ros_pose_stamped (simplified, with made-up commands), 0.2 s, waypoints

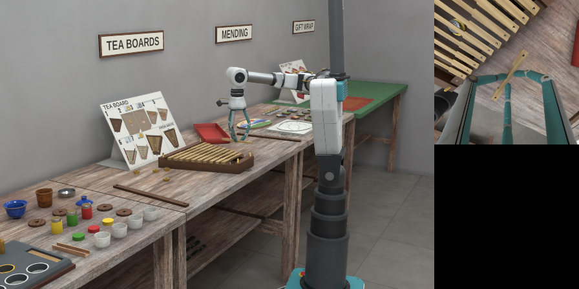R 478 -324 76, 0 0 -100, -13 -99 0, 21, tips 0 -5 199, 18 14 200, -18 14 200. Base. Camera -212 1920 687, 32 -91 -26, -94 -33 1
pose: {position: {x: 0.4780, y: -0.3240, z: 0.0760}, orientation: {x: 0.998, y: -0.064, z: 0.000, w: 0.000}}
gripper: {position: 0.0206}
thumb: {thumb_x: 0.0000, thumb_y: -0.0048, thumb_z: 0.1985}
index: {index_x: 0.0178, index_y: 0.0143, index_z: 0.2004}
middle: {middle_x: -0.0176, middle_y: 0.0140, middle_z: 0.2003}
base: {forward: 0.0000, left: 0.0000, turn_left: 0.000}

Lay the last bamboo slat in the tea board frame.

pose: {position: {x: 0.4707, y: -0.3014, z: 0.0846}, orientation: {x: 0.999, y: 0.045, z: 0.000, w: 0.000}}
gripper: {position: 0.0057}
thumb: {thumb_x: 0.0000, thumb_y: 0.0028, thumb_z: 0.1958}
index: {index_x: 0.0180, index_y: 0.0105, index_z: 0.2000}
middle: {middle_x: -0.0172, middle_y: 0.0105, middle_z: 0.1999}
